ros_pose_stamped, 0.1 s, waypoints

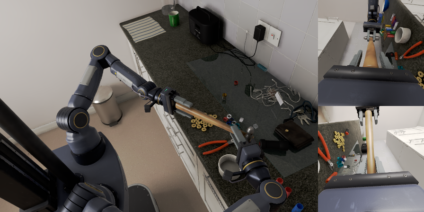R 611 -198 209, 18 98 0, 0 0 100, 24. L 522 -33 209, 49 -87 0, 0 0 -100, 52. Camera 307 -559 844, 13 68 -72, 92 -35 -17
right_pose: {position: {x: 0.6112, y: -0.1977, z: 0.2086}, orientation: {x: 0.063, y: 0.703, z: 0.705, w: 0.062}}
right_gripper: {position: 0.0235}
left_pose: {position: {x: 0.5224, y: -0.0325, z: 0.2095}, orientation: {x: -0.177, y: 0.685, z: -0.683, w: 0.180}}
left_gripper: {position: 0.0524}

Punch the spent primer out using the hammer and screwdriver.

right_pose: {position: {x: 0.6109, y: -0.1972, z: 0.2097}, orientation: {x: 0.066, y: 0.704, z: 0.704, w: 0.059}}
right_gripper: {position: 0.0000}
left_pose: {position: {x: 0.5228, y: -0.0353, z: 0.2100}, orientation: {x: -0.182, y: 0.686, z: -0.680, w: 0.182}}
